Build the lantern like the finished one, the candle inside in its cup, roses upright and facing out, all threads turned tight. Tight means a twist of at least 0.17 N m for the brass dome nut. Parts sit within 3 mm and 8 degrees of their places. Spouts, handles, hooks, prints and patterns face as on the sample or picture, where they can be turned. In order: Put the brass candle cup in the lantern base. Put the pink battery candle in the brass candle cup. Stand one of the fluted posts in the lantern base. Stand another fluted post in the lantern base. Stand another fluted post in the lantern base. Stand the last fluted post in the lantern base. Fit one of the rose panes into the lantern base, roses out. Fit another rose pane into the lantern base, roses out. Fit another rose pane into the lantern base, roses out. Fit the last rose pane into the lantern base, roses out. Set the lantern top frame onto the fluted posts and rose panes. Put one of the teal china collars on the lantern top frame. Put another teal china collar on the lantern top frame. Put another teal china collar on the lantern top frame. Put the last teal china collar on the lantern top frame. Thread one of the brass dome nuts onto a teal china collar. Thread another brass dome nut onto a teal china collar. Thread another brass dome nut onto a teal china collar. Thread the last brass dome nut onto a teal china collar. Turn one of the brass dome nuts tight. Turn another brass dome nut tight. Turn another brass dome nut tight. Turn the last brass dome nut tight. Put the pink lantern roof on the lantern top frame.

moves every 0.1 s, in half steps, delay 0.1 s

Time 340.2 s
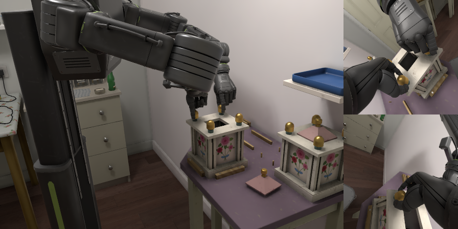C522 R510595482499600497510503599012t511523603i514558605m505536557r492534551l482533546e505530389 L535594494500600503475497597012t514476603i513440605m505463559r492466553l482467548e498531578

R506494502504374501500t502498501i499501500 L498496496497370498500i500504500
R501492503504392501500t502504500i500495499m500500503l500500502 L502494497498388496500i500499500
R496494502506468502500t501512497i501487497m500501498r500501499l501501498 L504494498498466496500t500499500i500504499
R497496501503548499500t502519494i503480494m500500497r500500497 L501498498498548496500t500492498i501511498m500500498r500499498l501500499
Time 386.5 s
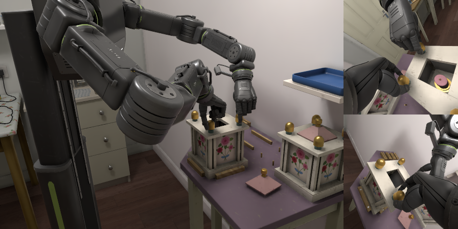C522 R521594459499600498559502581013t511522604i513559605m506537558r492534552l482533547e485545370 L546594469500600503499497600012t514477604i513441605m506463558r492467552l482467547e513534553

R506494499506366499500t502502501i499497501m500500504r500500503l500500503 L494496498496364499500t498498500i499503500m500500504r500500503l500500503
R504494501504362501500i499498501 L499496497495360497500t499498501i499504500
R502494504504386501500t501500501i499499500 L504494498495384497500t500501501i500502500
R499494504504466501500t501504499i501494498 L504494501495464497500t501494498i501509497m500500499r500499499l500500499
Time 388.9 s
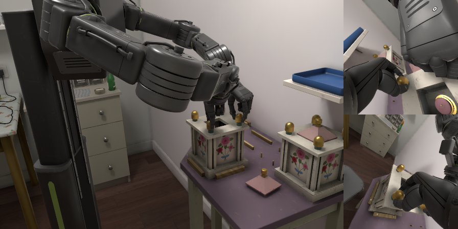C522 R522594458500600498502502600009t512525604i513556605m505537560r491533553l482533548e493532372 L545594469499600502442498582008t513474604i513444605m505463558r492467552l482467547e509539558

R495496504504636498500r500500498 L504496501496634499500t502483495i503519494m500500498
R498496503504640498500t503508498i500491498m500500499r500500499 L504494501496636499500t501492498i502509498m500500499
R501494503503642495500t502499500i499500500m500500501r500500501l500500501 L501494498494640501500t499500500i500500501m500500501r500500501l500500501
R502494501503588495500t503498500i500501500 L499494497493588503500t498501500i500499500
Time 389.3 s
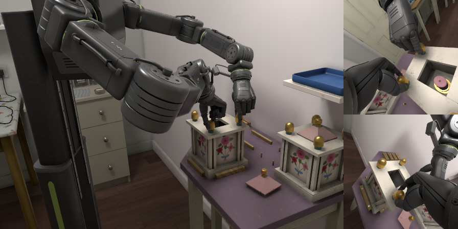C522 R521594459498600498570503571008t509526603i514557605m505537558r491533552l482533547e487539369 L545594469501600503515497599008t515474604i513443605m505463556r492467551l483467546e512534554

R502496501503500495500t502497500i500501500e499496497 L499496497494500501500t498502500i500499500e501498498
R499498502501424498500i500501500m500500501e507444471 L499498497497422501500t498501499i500499499m500500501e489482546
R497498501500382500500 L497498501500382500500
R497496501502368501500 L493496500497370501500e479496553
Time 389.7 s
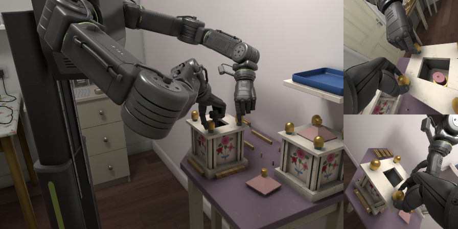C522 R521594459499600499570502571012t511522604i514558605m505536560r491533553l482533548e487543371 L546594469501600502514498599012t513477604i513442605m505464557r492467552l482467547e513534551

R501494498503366499500 L492496497496368499500t499500500
R506494499506366499500t500499500 L495496497496364499500i500501500
R506492502506362499500t501497501m500500501r500500501l500500501 L502494497497360498500
R502492504506378502500 L506494499496376495500e493548471
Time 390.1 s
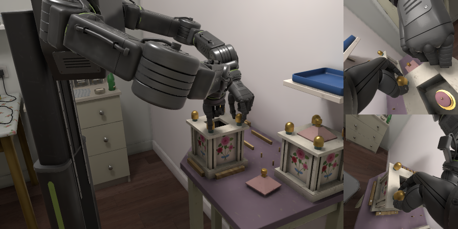C522 R521594458500600497501503600013t512522604i513559605m505536560r491533553l482533548e493530370 L545594469498600502442497582012t512477604i512441605m505464558r492467552l482467547e510536558

R498492506506420502500i499500500m500500501 L504494501496416495500
Rm500500501
Rm500500501r500500501
R497498501500496500500m500500501l500500501 Lt501499500
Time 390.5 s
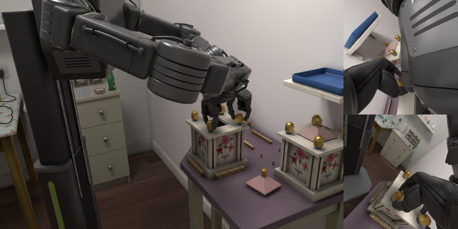C522 R522593459500600500458500591016t512520605i513559605m505536561r492533554l482533549e498531377 L546593469500600499412500548013t512478604i513442605m505464558r492467552l482467547e509542555

Rt500499500
Lt501498499
hold
hold
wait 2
